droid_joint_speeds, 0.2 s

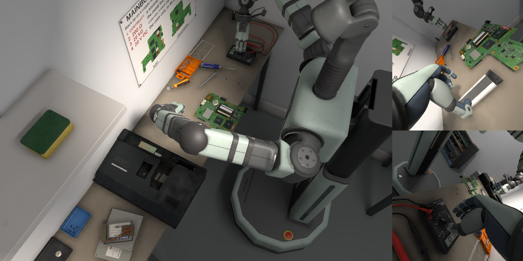R joints 118 36 -35 75 -68 -54 -98, 388 -423 821, -1 1 -100, -16 99 1, 26, tips 13 20 105, 18 59 105, 3 59 105, -10 59 102. L joints 111 15 34 81 0 -36 -92, 524 40 828, -1 0 -100, 5 100 0, 39, tips 12 -4 96, 13 -75 97, 5 -37 62, -9 -34 55. Torso joints 673. Base. Camera 181 649 1971, 20 -45 -87, -94 -34 -4

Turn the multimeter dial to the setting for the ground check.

[-0.25, -0.02, 0.18, -0.31, -0.10, -0.27, -0.18, 0.67, 0.000, 0.000, 0.000, 0.000, 0.000, 0.000, 0.000, 0.000, 0.000, 0.000, 0.000, 0.000, -0.01, 0.00, 0.00, -0.01, 0.00, -0.01, 0.00, 0.52, 0.000, 0.000, 0.000, 0.000, 0.000, 0.000, 0.000, 0.000, 0.000, 0.000, 0.000, 0.000, 0.000, 0.000, 0.000, 0.00]
